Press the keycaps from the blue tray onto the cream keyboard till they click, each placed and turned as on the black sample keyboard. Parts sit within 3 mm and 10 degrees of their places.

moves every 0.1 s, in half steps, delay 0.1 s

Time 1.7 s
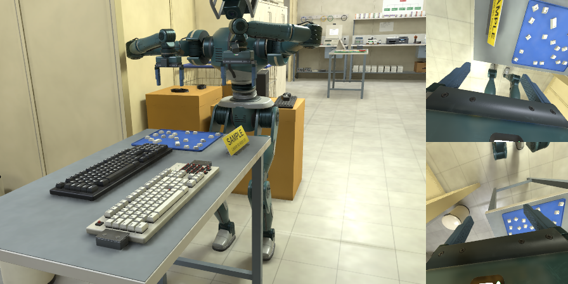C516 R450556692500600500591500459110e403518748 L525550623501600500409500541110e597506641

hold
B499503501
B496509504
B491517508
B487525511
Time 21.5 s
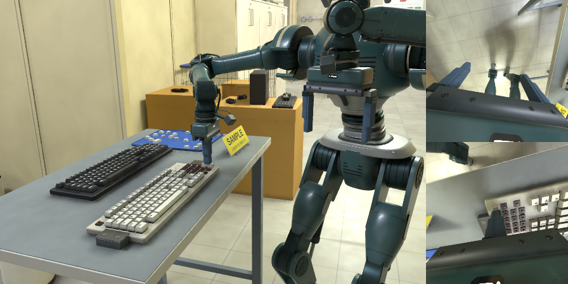C516 R494594529500600499464499407000e491530603 L559550432501600500429500570110e633506424

hold
R501514503
R501520503
R501522503
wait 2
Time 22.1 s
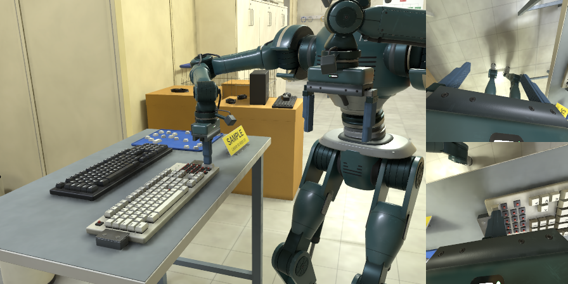C516 R494595529499600499464499407000e491530603 L560550432500600500429500570110e633506424

R499498502
R498480506501500498523
R486472523
R472476547
R454488574
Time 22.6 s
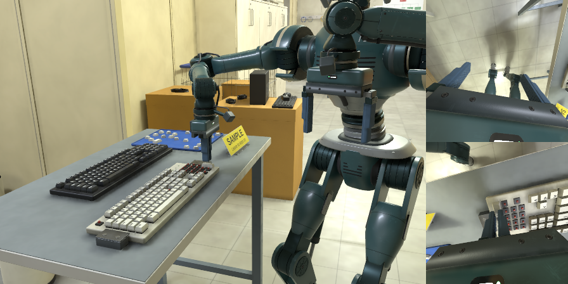C516 R492591532500600499464499407016e493528608 L559550431501600500428500570110e633506424

R442494595
R434496609500502500500
R431498616
R430502618502500501500
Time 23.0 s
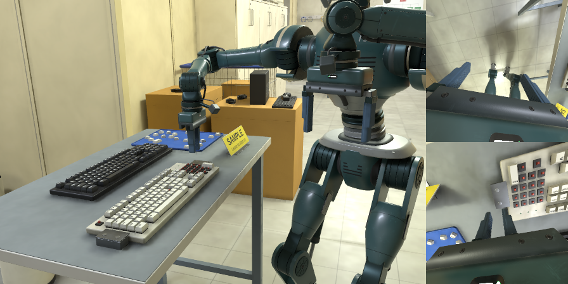C516 R481590549500600499463499407023e499523622 L559550432501600500429500570110e633506424

R427504619
R431504616
R428506618
R428508618
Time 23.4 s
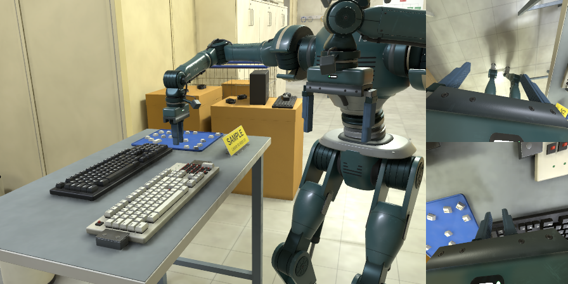C516 R466590574500600499463499407023e508517634 L559550432501600500429500570110e633506424

R430510618
R430512618e509500510
R431512616e497508501
R435514607
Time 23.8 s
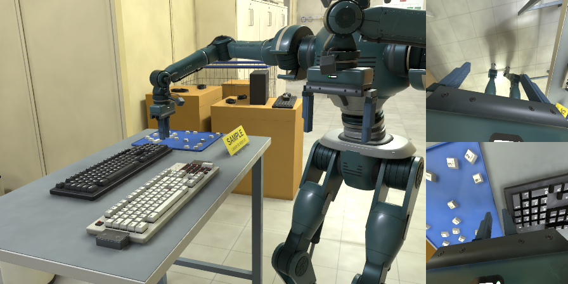C516 R449592602500600499463499407023e511516637 L559550432501600500429500570110e633506424

R441516597502500501500
R453516578
R464514557
R477510534
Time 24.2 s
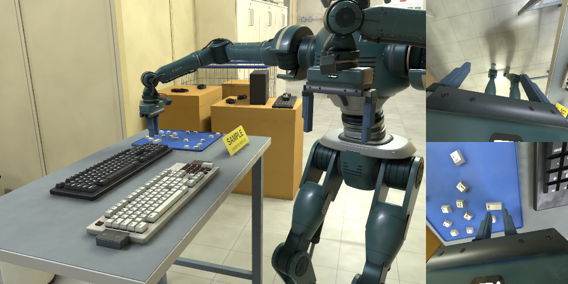C516 R439595619500600499463499407023e509518634 L559550432501600500429500570110e633506424

R489508517
R495504507
hold
hold
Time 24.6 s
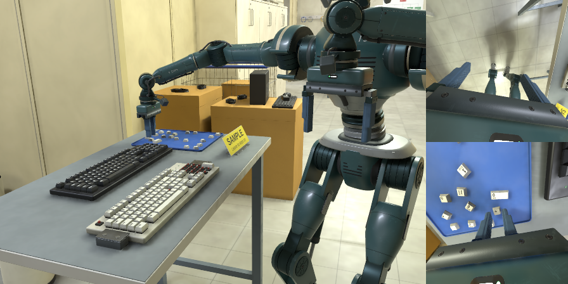C516 R436597624500600499463499407023e507519632 L559550432501600500429500570110e633506424

hold
hold
R501510498
R503518499500498500500
R503522499
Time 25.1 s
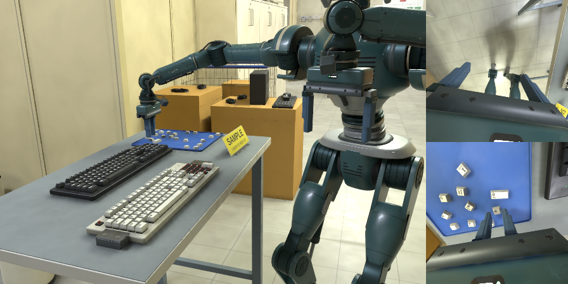C516 R436598624500600499463499407023e506520632 L559550432501600500429500570110e633506424

R500520500
R498514499
R500508500
R500504500
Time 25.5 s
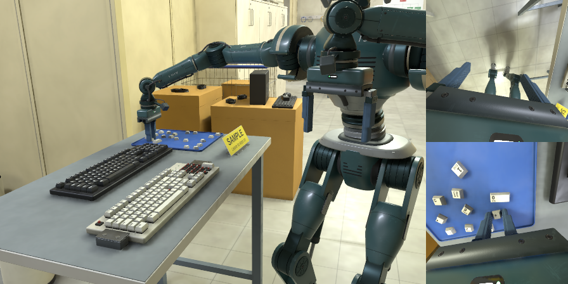C516 R436602624500600499464499407023e506520631 L559550432501600500429500570110e633506424

hold
R500502500500500500491
hold
hold
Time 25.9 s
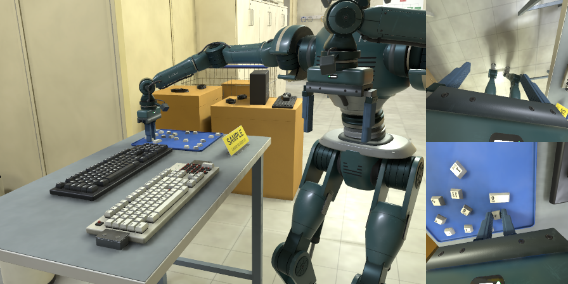C516 R436602624500600499464499407018e505520631 L559550431501600500429500570110e633506424

hold
hold
R501502503500500500496
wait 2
R500502500
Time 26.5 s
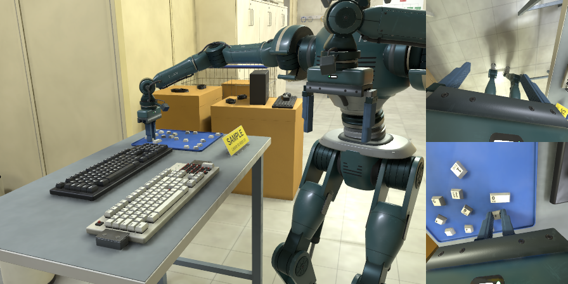C516 R436602624500600499464499407018e506520631 L559550431501600500429500570110e633506424

R500498500
R500484500
R500468496500504500500
R508464480500520500500
R518470462500540500500
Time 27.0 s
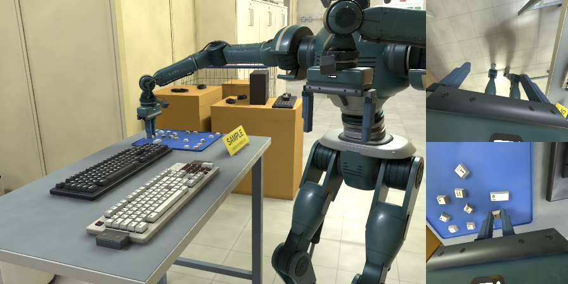C516 R436598623500600499462499408018e506519632 L559550432501600500429500570110e633506424

R529476439500562500500
R541478422500578500500
R546480409500590500500
R547482407498594499500
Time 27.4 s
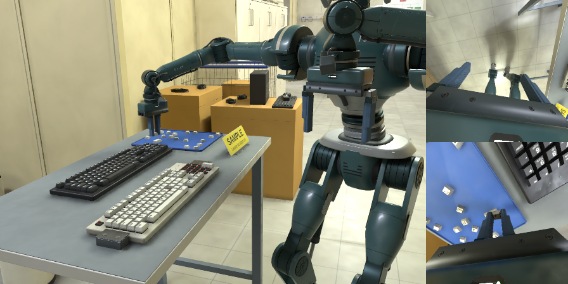C516 R444592607499600500418500442018e510516636 L559550432501600500429500570110e633506424

R548486403498596499500
R552488400498600499500
R552492398498600499500
R551492398500600500500
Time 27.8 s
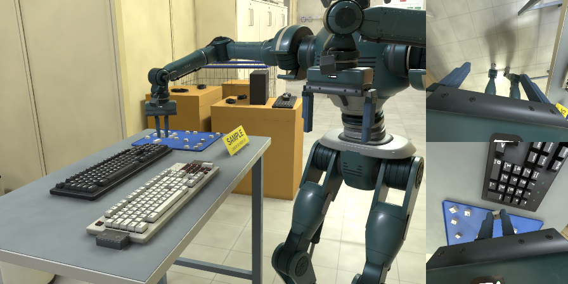C516 R453589590500600500400500500018e510516636 L559550432501600500429500570110e633506424

R550496399500600500500
R550496399500600500500
R552498398498600499500
R551500398498600499500e464520457
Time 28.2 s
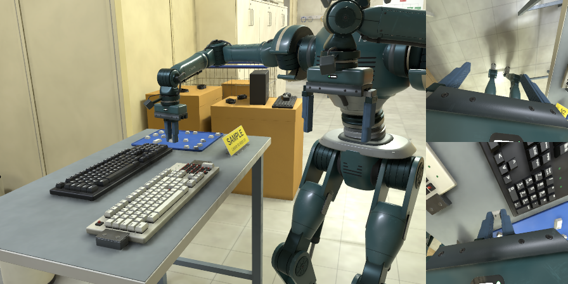C516 R464588568500600500424500565018e506519631 L559550432501600500429500570110e633506424

R550504399498600499500e461518447
R550506399500600500500
R549510408501594498500
R546514415501586498500
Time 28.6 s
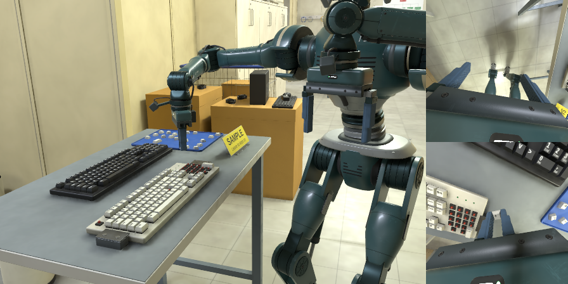C516 R475589547500600499485501599018e498523620 L559550432501600500429500570110e633506424

R536516433500570500500
R525514450500552500500
R515512467498534499500
R507510483498520499500
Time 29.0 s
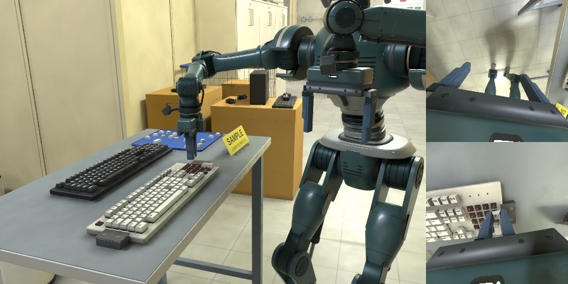C516 R482592534500600500531500595018e493528609 L559550432501600500429500570110e633506424

R502506494500510500500
hold
hold
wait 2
R502510501
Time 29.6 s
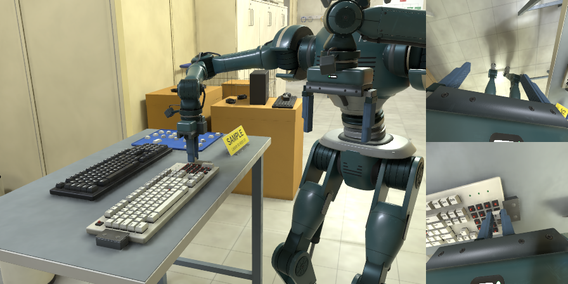C516 R482593533500600500537500593018e492529607 L559550432501600500429500570110e633506424

R502520501
R502518501
hold
R500500500499500502500
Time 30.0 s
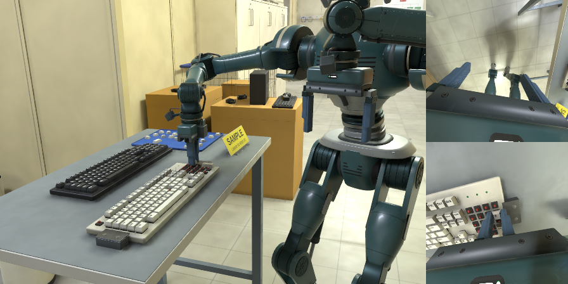C516 R483596533500600500537500593018e492530607 L559550432501600500429500570110e633506424

hold
hold
R500500500500500500510
R500500500500500500504
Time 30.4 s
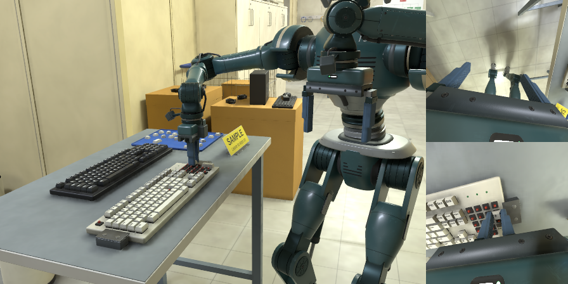C516 R483596533500600499537501593018e492530607 L559550432501600500429500570110e633506424

hold
hold
hold
hold
hold
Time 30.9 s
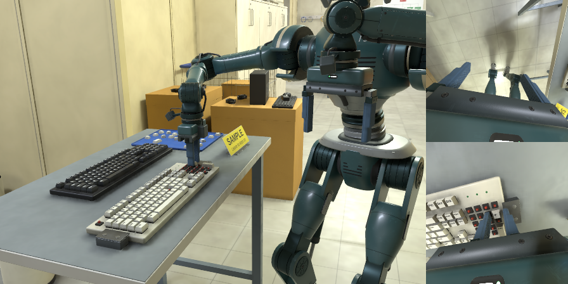C516 R483596533500600499537501593023e492530607 L559550432501600500429500570110e633506424

hold
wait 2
R498490499
R498482499500500500479
hold
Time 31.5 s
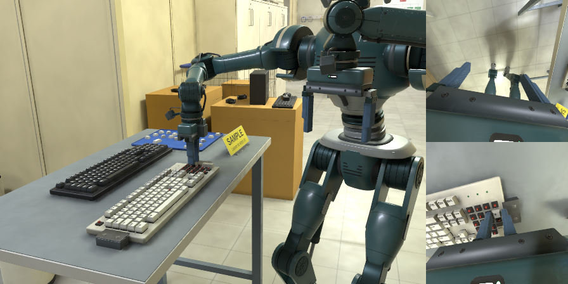C516 R482594533500600499537501593018e492529607 L559550432501600500429500570110e633506424

R500496500
hold
hold
R500508500
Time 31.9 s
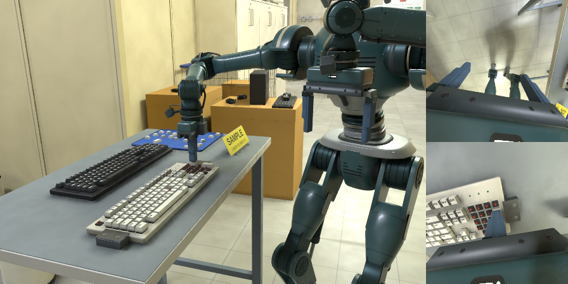C516 R482594533500600499537501593000e492529607 L559550432501600500429500570110e633506424

R500518500
R502524501
R502530501
R502532501
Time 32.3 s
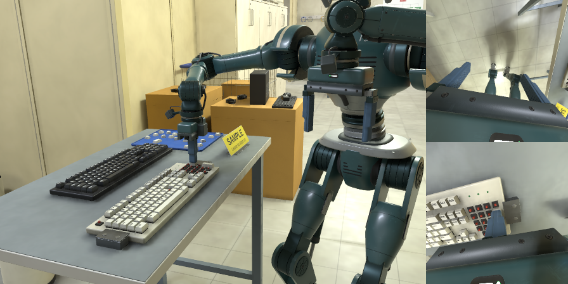C516 R482595533499600499537501593000e492530607 L560550432500600500429500570110e633506424

hold
hold
R500504500
R498482504501502498523
R488472523501514498500
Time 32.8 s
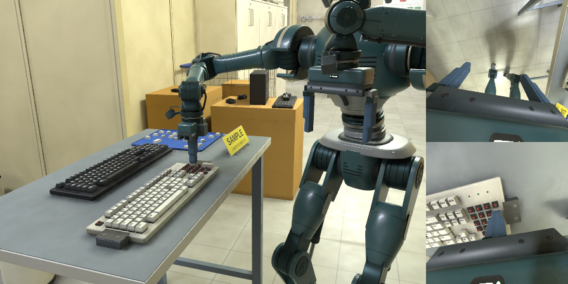C516 R482594533500600500537501593000e492530607 L559551431501600500428500570110e633506424

R478474549500530500500
R464486576500546500500
R454494596500556500500
R448496611500566500500
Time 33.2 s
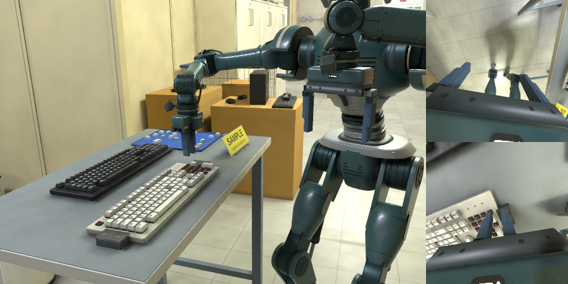C516 R478590542500600500554500584023e495526615 L559550431501600500429500570110e633506424

R445498618500570500500
R444502620500570500500
R442504621500570500500
R444506622500570500500
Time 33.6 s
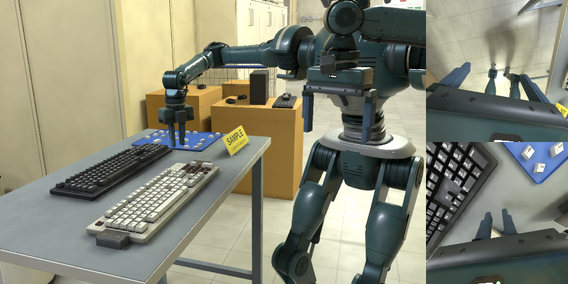C516 R467590566500600499588500548023e504520629 L559550432501600500429500570110e633506424

R444508620502572501500
R444512620502572501500
R444514620502570501500e515496515
R447516612500564500500
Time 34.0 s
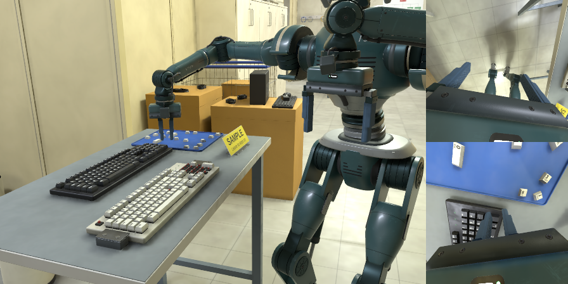C516 R453592594500600500600500492023e512515637 L559550431501600500429500570110e633506424

R454516598500558500500
R463516580502548501500
R472514558502536501500
R483512536500522500500
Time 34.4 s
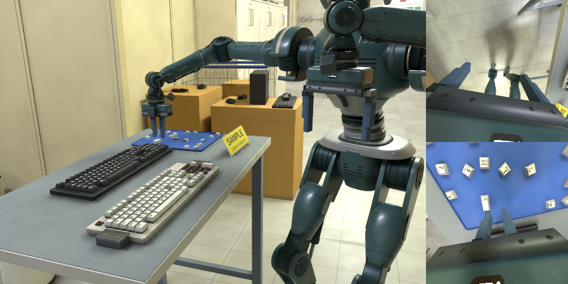C516 R445595612500600499590500457023e511516637 L559550432501600500429500570110e633506424

R490510520500512500500
hold
hold
R500500500
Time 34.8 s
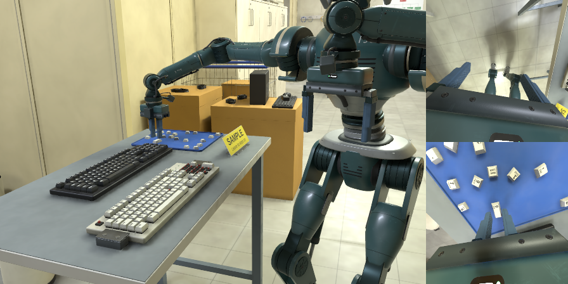C516 R442597617500600499585500447023e510517636 L559550432501600500429500570110e633506424

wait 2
R502508501
R504516502500502500500
R504522502
R502520501
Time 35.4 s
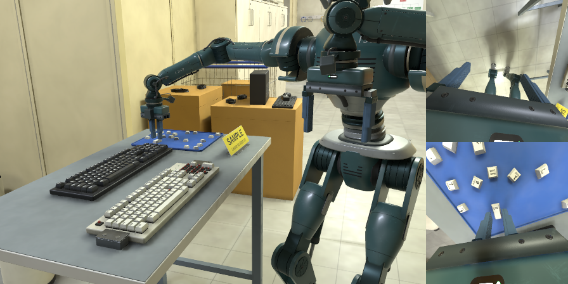C516 R442598618500600499584500446023e510517636 L559550432501600500429500570110e633506424

R500516500
hold
R500504500
hold
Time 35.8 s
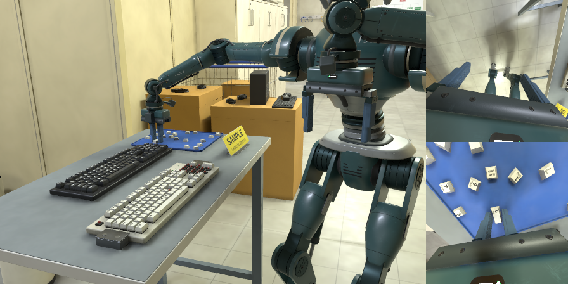C516 R443602618500600499584500446023e509517635 L559550432501600500429500570110e633506424

R500500500500500500491
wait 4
R500500500500500500496
hold
hold
R500484500
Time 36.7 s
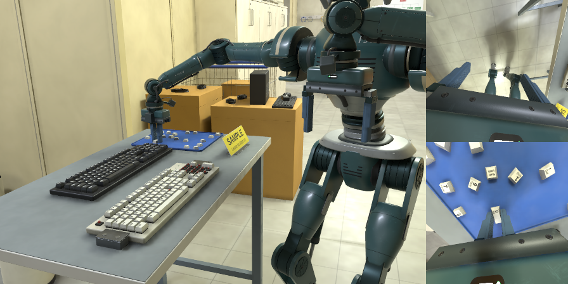C516 R443602618500600499584500446017e509517635 L559550432501600500429500570110e633506424

R502468496500496500500
R508462481500482500500
R515470463500462500500
R527476440500440500500
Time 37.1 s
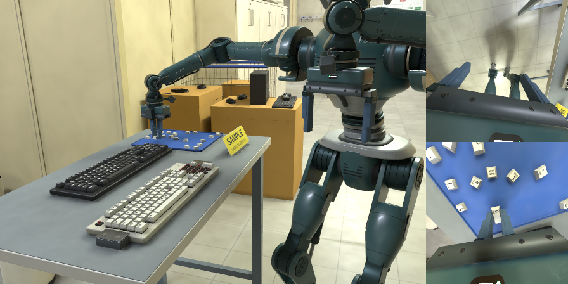C516 R444596615500600499589500454017e511515637 L559550432501600500429500570110e633506424

R536478422500424500500
R543478410500414500500
R546480404500410500500
R547484400498408499500
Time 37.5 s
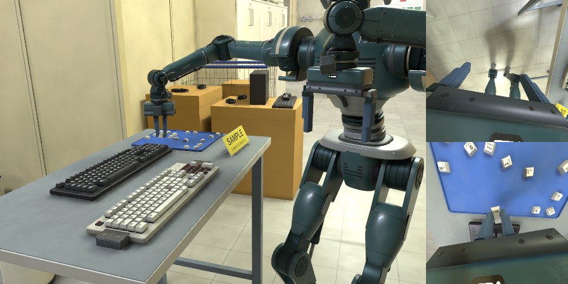C516 R450591601499600500600501500017e512514638 L559550432501600500429500570110e633506424

R548488399499408497500
R548492399501408498500
R548494399500408500500
R548494399498406499500
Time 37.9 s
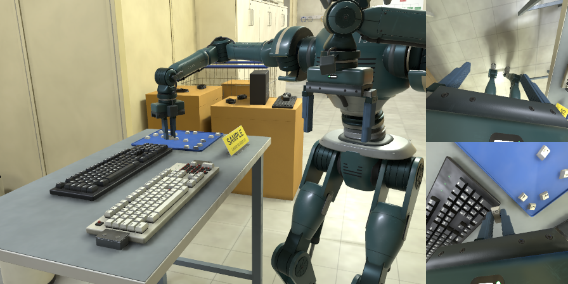C516 R462588578499600500572500569017e508518633 L559550432501600500429500570110e633506424

R548494399498406499500e464520461
R547498400500408500500e461518452 Le500494500
R548500399500408500500e457518441
R548502399498406499500e459522436
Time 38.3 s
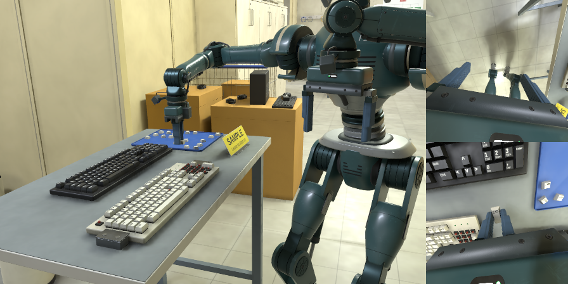C516 R472588557499600500512500599017e500522623 L559550432501600500428500570110e633506424

R547502400498408499500e462524430
R550506399498408499500
R547508400500408500500
R544512408500412500500
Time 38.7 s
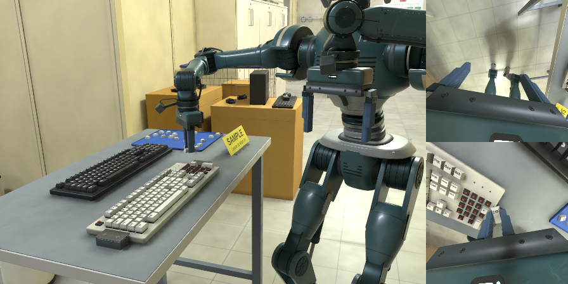C516 R482589535500600499447501585017e492527607 L559550432501600500429500570110e633506424

R539514416498422499500
R532516433498438499500
R524516452499452502500
R516514472500470500500
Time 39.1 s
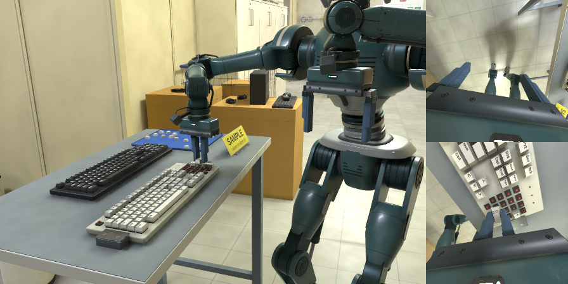C516 R490591519500600499412501547017e489532593 L559550431501600500429500570110e633506424

R506510485500484500500
hold
R500502500498498499500
hold
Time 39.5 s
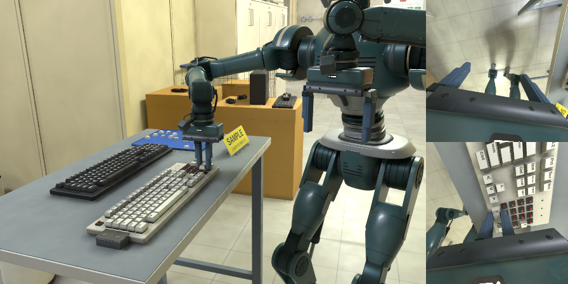C516 R491593516500600500407500537017e489532591 L559550432501600500429500570110e633506424

R500500500500500500500
hold
hold
hold
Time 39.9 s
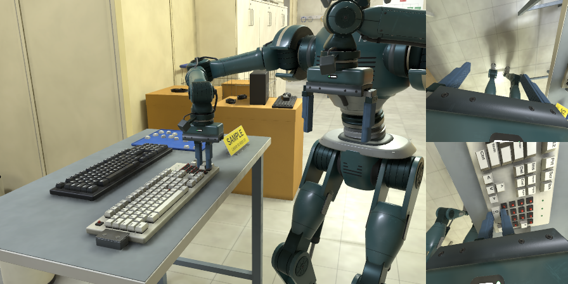C516 R491593517500600499407501537017e489532592 L559550431501600500429500570110e633506424

R502510501500498500500
R502518501500496500500
R502516501
hold
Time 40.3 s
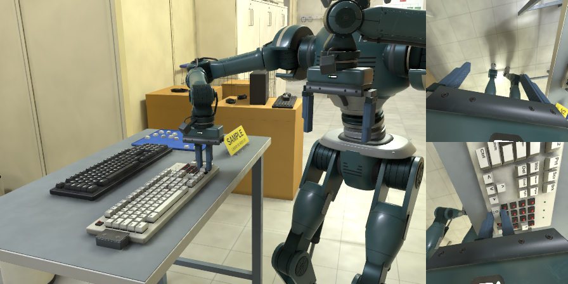C516 R491596517500600499406500535017e489533591 L559550432501600500429500570110e633506424

R500500500
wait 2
R500500500500500500510
R500500500500500500504
hold
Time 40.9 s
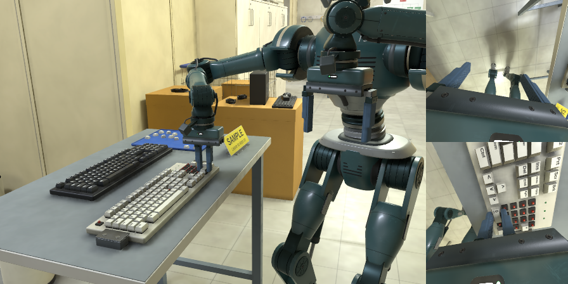C516 R491596517500600499406501535024e489533591 L559550432501600500429500570110e633506424

hold
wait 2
R500490500
R499482502500500500479
R499484502
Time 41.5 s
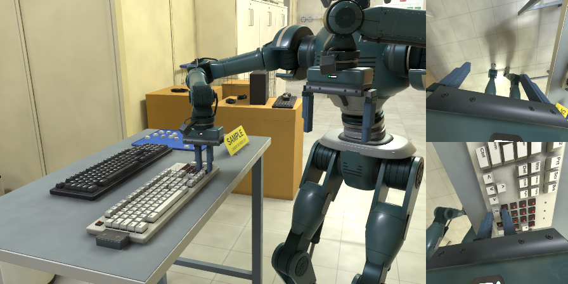C516 R491595517500600499406501535021e489533592 L559550432501600500429500570110e633506424

hold
R500500500
hold
hold
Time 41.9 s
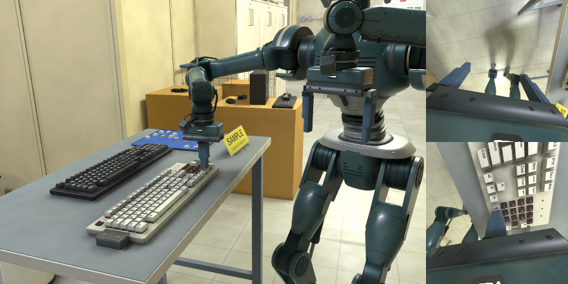C516 R491593517500600499406501535000e489532592 L559550432501600500429500570110e633506424

R500502500
R500510500
R500518500
R500522500
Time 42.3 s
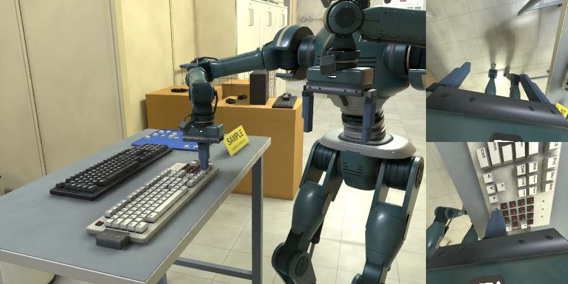C516 R491594517500600499406500535000e489533592 L559550432501600500429500570110e633506424

R502530501
R502530501
hold
hold
hold
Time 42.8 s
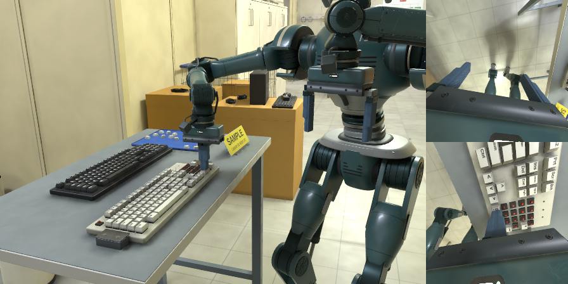C516 R491595517500600499406500535000e489533592 L560550432500600500429500570110e633506424

R500504500
R500480504501502498523
R496472524500516500500
R493474553499532502500
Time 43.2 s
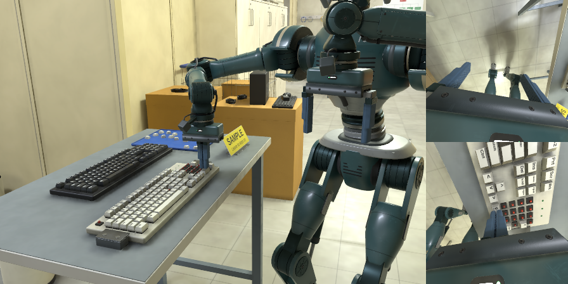C516 R491592519500600500408500539010e489532594 L559550431501600500428500570110e633506424

R487484583500550500500
R482490603501562498500
R482494618501572498500
R482496624500576500500
